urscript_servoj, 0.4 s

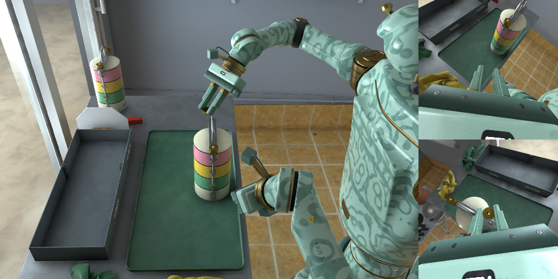R joints 93 67 -72 120 -116 68 -3, 531 -215 271, 54 45 -71, 64 -76 1, 24. L joints 77 53 -56 129 104 -78 -147, 457 102 261, 34 -62 -71, -88 -48 0, 22. Torso joints 289. Base. Camera 545 688 906, -2 -77 -64, -100 2 0
servoj([1.6183, 1.1674, -1.2625, 2.0985, -2.0286, 1.1823, -0.0588]) # right
rq_move(199) # right
servoj([1.3520, 0.9333, -0.9732, 2.2524, 1.8218, -1.3668, -2.5689]) # left
rq_move(204) # left
set_torso([0.289])
set_base([0.000, 0.000, 0.0000])

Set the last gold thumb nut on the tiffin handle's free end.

servoj([1.6142, 1.2073, -1.2572, 2.1355, -2.0147, 1.1908, -0.0642]) # right
rq_move(255) # right
set_base([0.000, 0.000, -0.0002])
